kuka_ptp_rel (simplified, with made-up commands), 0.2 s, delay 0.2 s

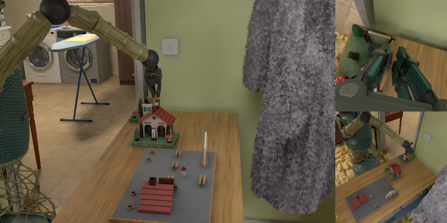R joints 139 -13 26 83 29 -39 105, 790 262 940, 8 53 -85, 99 -14 0, 15. Torso joints 475. Camera 901 -1570 1469, -3 94 -33, 100 2 -2

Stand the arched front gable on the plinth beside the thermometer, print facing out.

PTP_REL {A1 0.98, A2 2.47, A3 -0.81, A4 -0.32, A5 -0.52, A6 -2.31, A7 -0.78}
GRIP(25.0)
